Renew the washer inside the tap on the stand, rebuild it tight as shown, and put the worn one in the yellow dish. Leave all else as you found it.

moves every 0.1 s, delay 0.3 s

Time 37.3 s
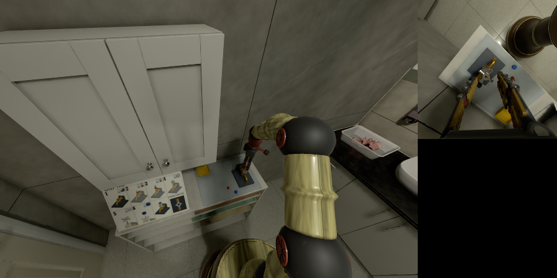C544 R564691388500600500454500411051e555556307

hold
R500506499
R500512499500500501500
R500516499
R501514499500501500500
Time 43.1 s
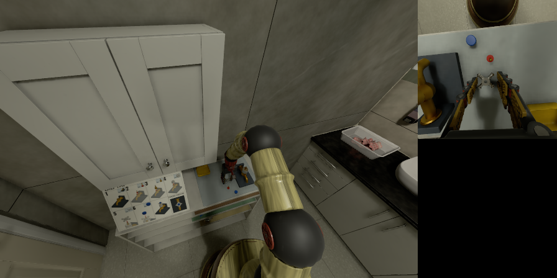C545 R534730382500600500403500476050e540576323

R514464502506538504500
R516469503506542506500
R516473503507543508500
R516476502507542509500
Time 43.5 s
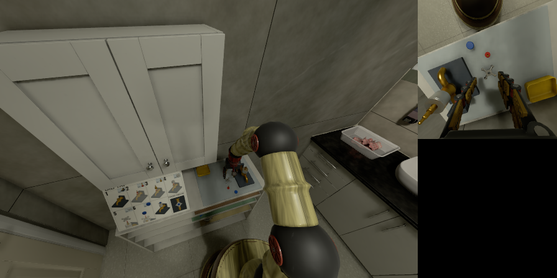C544 R537715383498600507400497509055e543566314

R516478502506542510500
R516480502505542512500
R516481502505542514500
R516482502505542515500
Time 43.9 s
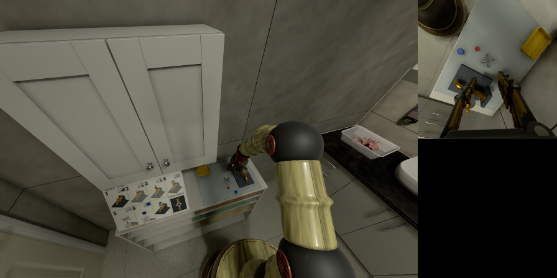C544 R544705384494598521426482565055e548557304

R516483502505541516500
R516484501504540518500
R517484502504540519500
R516486502504539520500
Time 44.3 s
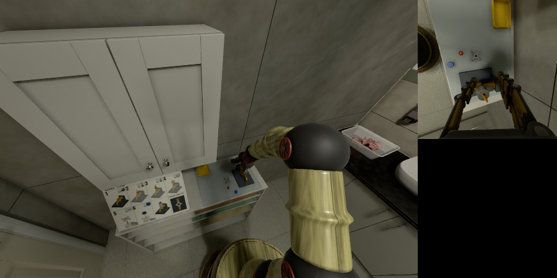C544 R550698386490594532477467591055e551553296

R516487502503538521500
R516488502503538523500
R516490502503537524500
R514494501502533523500
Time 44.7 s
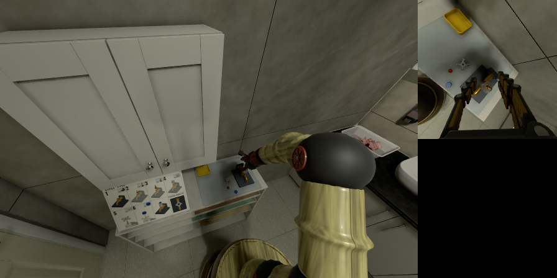C544 R557691387486588546549466580055e554552289

R512496501502527520500
R509501501502519515500
R506504500501512509500
R502502499500506504500
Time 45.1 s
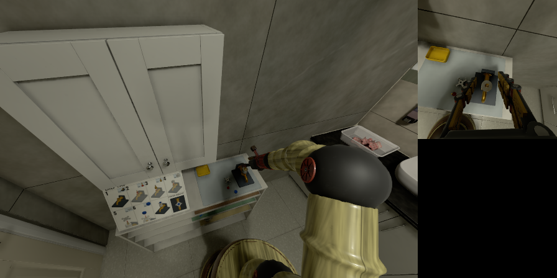C544 R563688389483581556590489542055e557554283

hold
R500498499
hold
R500500499
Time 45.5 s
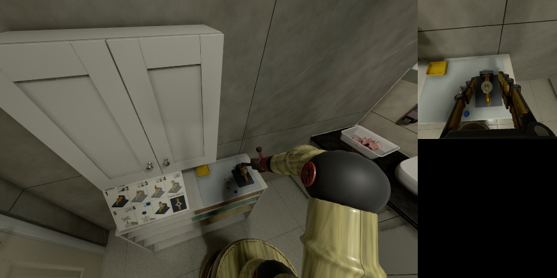C544 R565690389483578560596501527055e558556282

R499508499
R498516499
R498524500
R498528500501500499500
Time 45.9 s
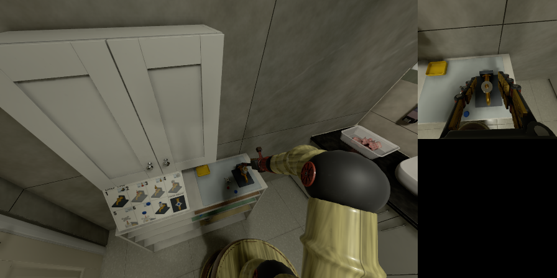C544 R565690389483578560596500527055e558556282

R499527499
R500521498
R500514498
R500509498500501500478
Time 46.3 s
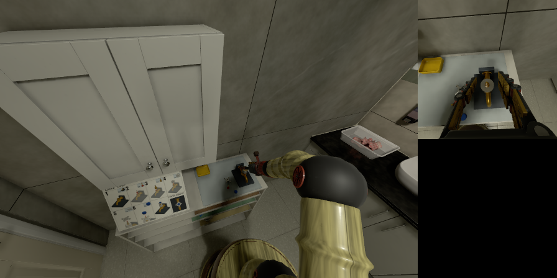C544 R564700389483579560596500528055e558564285

R500504499
hold
hold
hold
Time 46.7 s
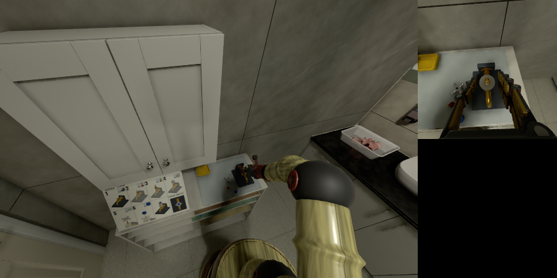C544 R564708389483578560596500527055e559570286

hold
hold
hold
R500498499500500500493
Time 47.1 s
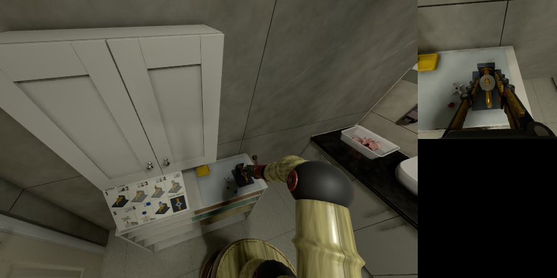C544 R564708389484578560596500527038e559571287

R500498499500500500504
hold
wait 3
R500498499
hold
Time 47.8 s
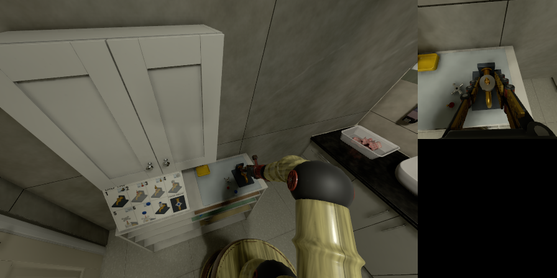C544 R564708389484578560596500527038e559571287

hold
R500492499
R500485499
R500479499
R500478499
R500477499
R500477499
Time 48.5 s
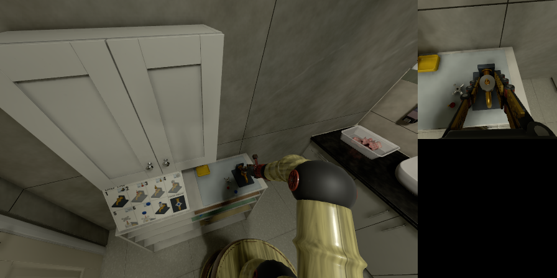C544 R564705389484578560596500527038e558568285

R500477499
R498478500500499501500
R488484502500497500500
R476493505500495500500
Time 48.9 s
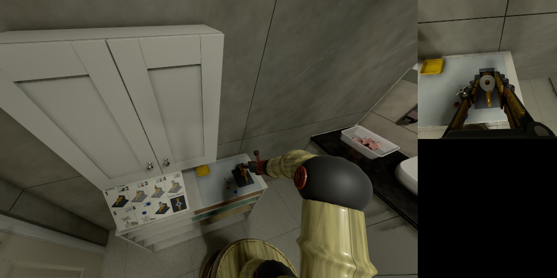C544 R564696389484578560596499527038e558561283

R463505508500492500500
R454516510500490500500
R451526510500490500500
R452533509501491501500
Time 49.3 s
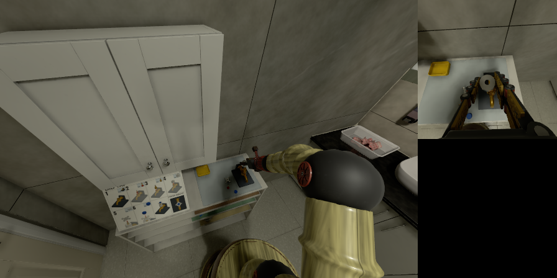C544 R559690390482579559595499530038e556557283

R457538508501491501500
R464542506501492501500
R474544504501494501500
R484542501
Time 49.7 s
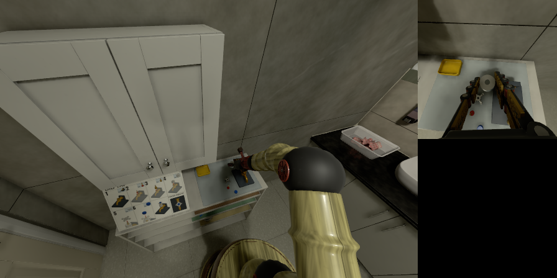C544 R541699395475579556591499542038e551565291

R492532499501498501500
R498520499
R501509499501500500500
hold
